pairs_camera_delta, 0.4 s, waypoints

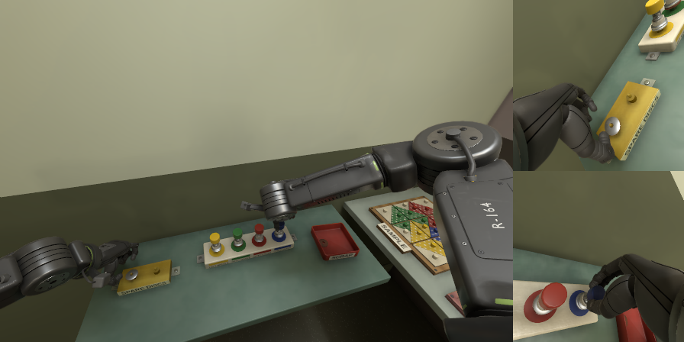R 65 157 606, -1 83 56, 34 -53 78, 18, tips 10 24 104, 21 51 105, 6 58 106, -9 36 47, -18 35 43. L -330 250 519, 0 83 56, -14 56 -82, 23, tips 13 -14 90, 14 -64 92, 5 -37 62, -8 -34 55, -18 -33 50. Base. Camera 1316, 0 -83 -56

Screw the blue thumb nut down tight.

R: position x=+3 y=+1 z=+0 rotation rx=+0.0 ry=-4.0 rz=-2.8 grip=-18 thumb thumb_x=+10 thumb_y=+22 thumb_z=-8 index index_x=-3 index_y=-10 index_z=-4 middle middle_x=-1 middle_y=-12 middle_z=-4 ring ring_x=+0 ring_y=+0 ring_z=+0 little little_x=+0 little_y=+0 little_z=+0 | L: position x=+2 y=-1 z=-1 rotation rx=+0.0 ry=-0.1 rz=+0.1 grip=+1 thumb thumb_x=+0 thumb_y=+1 thumb_z=+0 index index_x=+0 index_y=+0 index_z=+0 middle middle_x=+0 middle_y=+0 middle_z=-1 ring ring_x=+0 ring_y=+0 ring_z=+0 little little_x=+0 little_y=+0 little_z=+0 | base forward=+0 left=+0 turn_left=+0.0
